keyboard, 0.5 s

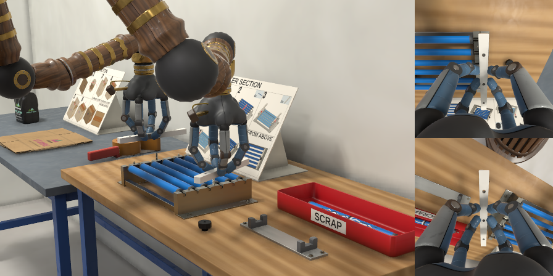R 18 440 1572, -1 100 -1, -20 0 98, 25, tips 0 -23 178, 22 1 177, 1 22 177, -22 -1 177. L -190 443 1964, 0 100 0, -97 0 22, 26, tips 0 22 177, 23 0 177, 0 -23 177, -22 0 177. Base. Camera 582, -1 23 97, 100 2 0

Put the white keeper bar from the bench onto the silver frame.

R> a27 f13 w98 e22 x15 index 0 -1 0 ring 1 1 0 L> d9 f21 s14 x15
